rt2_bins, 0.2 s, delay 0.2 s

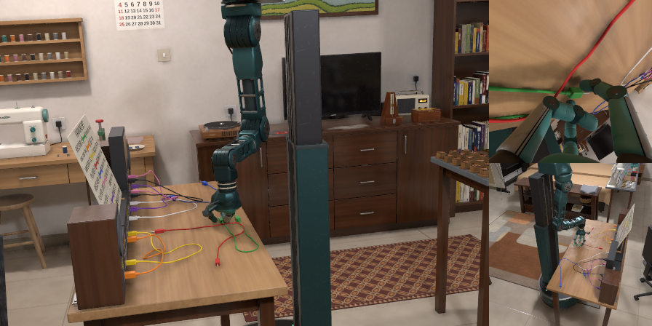R 186 73 12, 14 -56 -82, 21 -79 58, 37, tips 0 30 106, 22 13 152, -22 13 153. Base. Camera 184 1847 628, -4 -97 -23, -100 6 -5

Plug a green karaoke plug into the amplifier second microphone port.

0 128 128 128 128 128 128 204 128 128 128 121 124 128 135 124 128 128 128 128
